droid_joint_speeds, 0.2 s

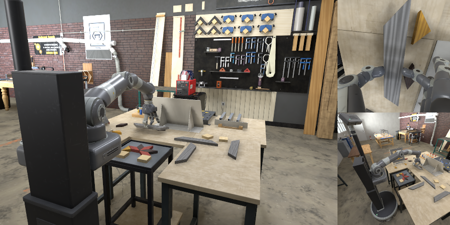R joints -13 72 -13 38 -10 79 -19, 834 123 48, 7 0 -100, 100 4 7, 41, tips 0 -34 158, 30 107 171, 0 30 161, -30 106 171. Torso joints 800. Base. Camera -596 -610 543, 90 36 -24, 38 -93 1

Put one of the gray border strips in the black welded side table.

[0.00, -0.08, -0.02, -0.02, -0.05, 0.13, -0.05, 0.83, 0.000, 0.000, 0.000, 0.000, -0.016, 0.009, 0.000, 0.000, 0.000, 0.000, 0.000, 0.000, 0.000, 0.000, 0.000, 0.00]
